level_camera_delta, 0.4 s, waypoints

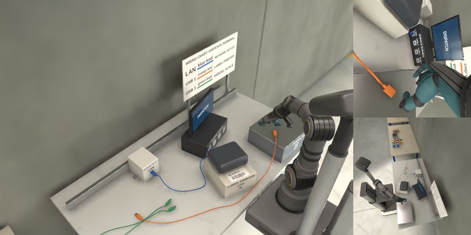R 426 1053 1173, 29 90 34, -95 21 25, 27, tips 13 12 92, 13 67 92, 6 37 62. Base. Camera 1219, -3 64 77, 100 4 0

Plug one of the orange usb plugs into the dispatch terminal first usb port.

R535517500515489520492t500506498i501494498m500500499 B500500500
